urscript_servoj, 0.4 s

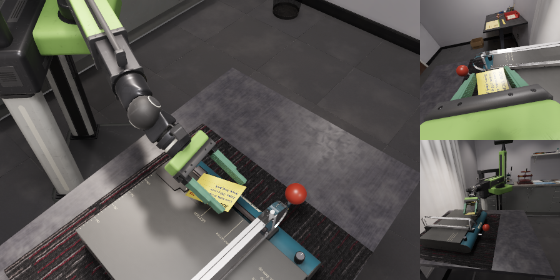R joints 66 121 41 -39 -48, 491 -720 178, 70 -53 -48, -61 -79 -1, 76. Torso joints 701. Camera 439 -1163 909, 2 63 -77, 100 -4 -1
servoj([1.1476, 0.121, 0.7168, -0.6885, -0.8386])
rq_move(80)
set_torso([0.701])

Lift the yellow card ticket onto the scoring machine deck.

servoj([1.2171, 0.154, 0.5088, -0.7345, -0.6440])
rq_move(84)
